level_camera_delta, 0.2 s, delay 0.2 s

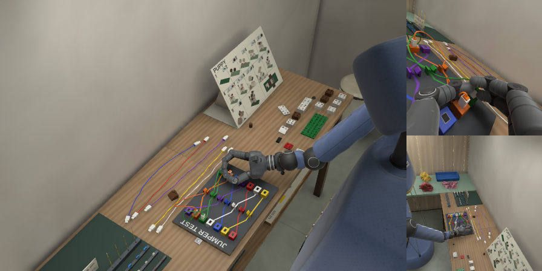R 63 1391 1255, -97 23 6, -3 -37 93, 0, tips 0 -11 160, 15 1 156, -15 15 162. Base. Camera 1445, -1 69 72, 100 1 0

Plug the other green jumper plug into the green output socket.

R500501499500500500519t500489499i500517503m500505498 B500500500
